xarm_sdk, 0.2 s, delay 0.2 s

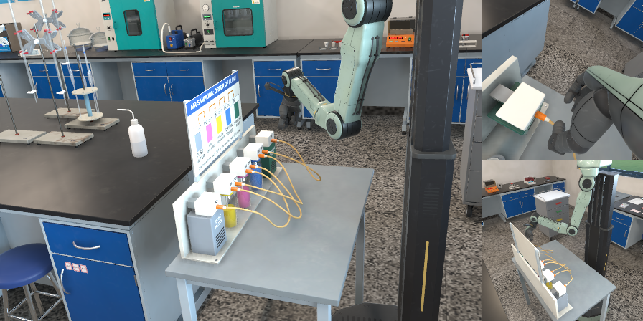R 422 -400 215, 23 24 -94, -7 -96 -27, 24, tips 22 26 129, 22 87 131, 8 52 89, -14 49 79. Base. Camera 72 1459 895, 26 -88 -39, -97 -25 -9
arm.set_servo_cartesian([422.1, -400.4, 215.2, -164.2, -12.1, -7.4])
arm.set_gripper_position(180)
arm.move_thumb(22.3, 25.9, 129.1)
arm.move_index(22.2, 86.7, 130.7)
arm.move_middle(7.9, 52.2, 89.1)
arm.move_ring(-13.5, 48.6, 79.1)
base.move(0.0, 0.0, 0.0)

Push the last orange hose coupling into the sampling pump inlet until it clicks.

arm.set_servo_cartesian([354.9, -397.4, 256.2, -163.8, -11.9, -7.6])
arm.set_gripper_position(228)
arm.move_thumb(21.5, 22.1, 130.5)
arm.move_index(21.8, 91.1, 132.4)
arm.move_middle(8.0, 52.2, 89.3)
arm.move_ring(-13.5, 48.5, 80.1)
